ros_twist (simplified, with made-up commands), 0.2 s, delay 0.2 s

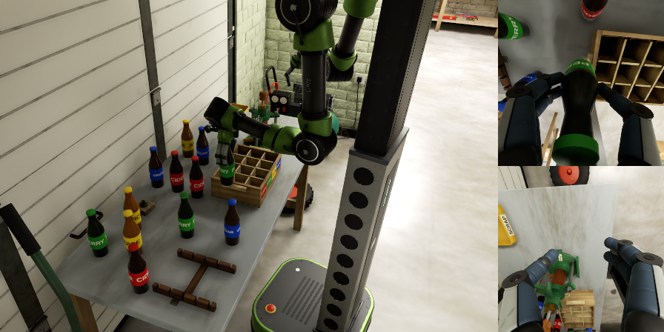R 446 -580 243, 0 0 -100, -97 -24 0, 68, tips 0 -43 145, 12 42 147, -12 42 147. L 373 144 221, 0 1 -100, 19 -98 -1, 46, tips 0 31 145, 12 -32 146, -12 -32 147. Base. Camera -341 1167 1040, 43 -71 -56, -85 -53 2

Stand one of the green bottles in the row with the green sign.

right_twist: {linear: {x: 0.000, y: 0.000, z: 0.000}, angular: {x: 0.00, y: 0.00, z: 0.00}}
right_gripper: {position: 0.068}
right_thumb: {thumb_x: 0.000, thumb_y: 0.000, thumb_z: 0.000}
right_index: {index_x: 0.000, index_y: 0.000, index_z: 0.000}
right_middle: {middle_x: 0.000, middle_y: 0.000, middle_z: 0.000}
left_twist: {linear: {x: -0.060, y: -0.227, z: -0.027}, angular: {x: 0.00, y: -0.01, z: -0.04}}
left_gripper: {position: 0.031}
left_thumb: {thumb_x: 0.000, thumb_y: 0.000, thumb_z: 0.000}
left_index: {index_x: 0.000, index_y: 0.000, index_z: 0.000}
left_middle: {middle_x: 0.000, middle_y: 0.000, middle_z: 0.000}
cmd_vel: {linear: {x: 0.000, y: 0.000}, angular: {z: 0.00}}
